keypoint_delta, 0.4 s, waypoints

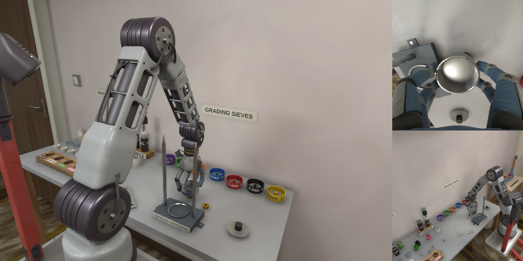R -10 522 813, -1 100 0, 68 0 73, 68, tips 19 -42 146, 18 42 146, -18 41 146, -18 -40 146. Base. Camera 599, 1 32 95, 100 -3 0

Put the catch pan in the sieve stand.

R473499433503501519499501479t499510499i500487499m500488499r500512499 B500500500
